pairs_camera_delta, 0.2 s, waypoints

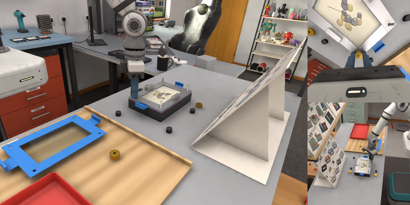R -66 -33 711, -6 88 48, 18 48 -86, 22. Base. Camera 369, 6 -88 -47

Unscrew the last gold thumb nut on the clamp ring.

position x=-1 y=+0 z=-1 rotation rx=+1.7 ry=-25.4 rz=-13.7 grip=-9 | base forward=+0 left=+0 turn_left=+0.0
